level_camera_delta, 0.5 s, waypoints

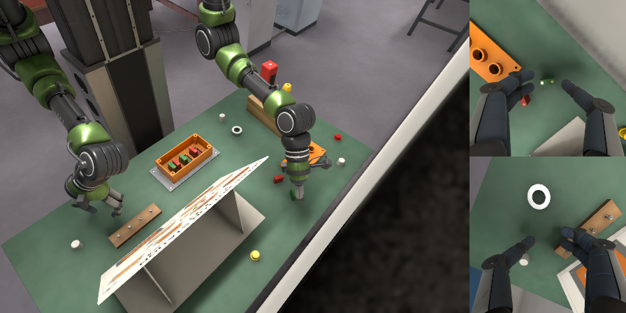R -315 692 334, 0 100 0, 100 0 5, 40, tips 0 -29 145, 12 28 146, -12 28 146. L 231 684 420, 28 96 7, -9 10 -99, 42, tips 0 30 145, 12 -29 147, -12 -29 146. Base. Camera 1604, 5 79 61, 100 -6 0

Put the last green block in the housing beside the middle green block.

R500500501500500500501t500499500i500500500m500500500 L499503502500500500499t500500500i500500500m500500500 B500500500
